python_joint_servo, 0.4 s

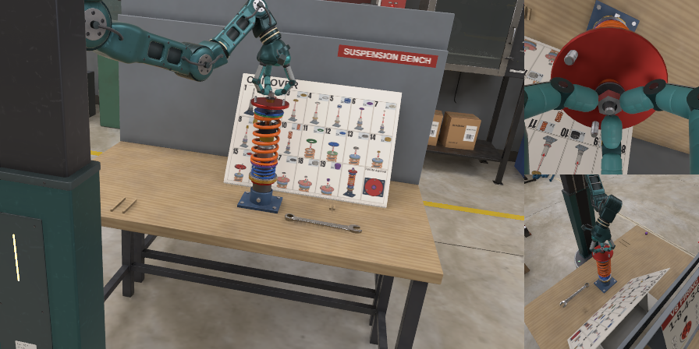R joints 28 66 60 -38 -105 -129, 566 -332 358, 0 0 -100, 12 99 0, 20, tips 0 -22 136, 15 8 136, -14 8 136. Torso joints 654. Base. Camera -887 -551 692, 92 14 -37, 18 -98 9
arm.servo_j([0.489, 1.156, 1.044, -0.666, -1.837, -2.243])
arm.gripper.move(0.020)
arm.move_thumb(0.000, -0.022, 0.136)
arm.move_index(0.015, 0.008, 0.136)
arm.move_middle(-0.014, 0.008, 0.136)
torso.move(0.654)
base.move(0.000, 0.000, 0.000)

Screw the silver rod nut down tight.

arm.servo_j([0.532, 1.057, 1.281, -0.378, -1.716, -2.714])
arm.gripper.move(0.013)
arm.move_thumb(0.000, -0.016, 0.136)
arm.move_index(0.012, 0.007, 0.136)
arm.move_middle(-0.011, 0.007, 0.136)
